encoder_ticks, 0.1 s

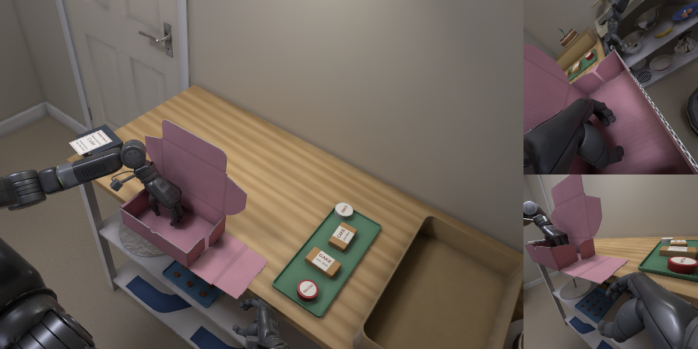R joints 9 62 -31 81 142 -44 -50, 409 -315 829, -6 73 -68, 94 27 22, 44, tips 15 17 125, 24 76 126, 7 76 125, -10 40 66, -21 39 60. L joints 47 19 -43 79 68 -78 -45, 501 50 878, 1 0 -100, -15 99 0, 44, tips 15 -17 124, 24 -76 125, 6 -77 126, -10 -40 66, -22 -39 59. Torso joints 339. Base. Camera -51 -589 1893, 62 36 -70, 58 -81 9
2146,2752,1693,2968,3669,1543,1483,44,15,17,125,24,76,126,7,76,125,-10,40,66,-21,39,60,2581,2268,1564,2951,2826,1164,1533,44,15,-17,124,24,-76,125,6,-77,126,-10,-40,66,-22,-39,59,339,0,0,2048

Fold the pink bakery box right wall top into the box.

2142,2744,1695,2965,3666,1548,1476,44,16,17,124,24,77,126,7,77,125,-10,40,66,-21,39,59,2582,2267,1563,2949,2826,1162,1534,45,15,-17,124,24,-76,125,7,-77,126,-10,-40,66,-21,-40,60,339,0,0,2048
